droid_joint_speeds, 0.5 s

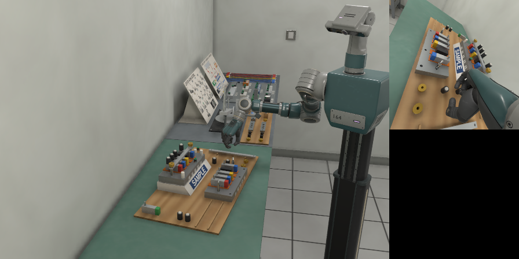R joints -50 15 74 102 83 -73 -59, 67 -550 95, 1 0 -100, 100 -7 1, 14, tips 17 26 106, 18 67 107, 7 43 74, -10 40 67, -22 39 59. Torso joints 843. Base. Camera 1581 572 959, -69 -62 -38, -67 74 -1

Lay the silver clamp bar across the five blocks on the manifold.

[0.01, 0.25, 0.10, -0.66, 0.22, -0.46, -0.95, 0.86, 0.000, 0.000, 0.000, 0.000, 0.000, 0.000, 0.000, 0.000, 0.000, 0.000, 0.000, -0.002, 0.000, 0.000, 0.000, -0.001, 0.000, 0.000, 0.000]
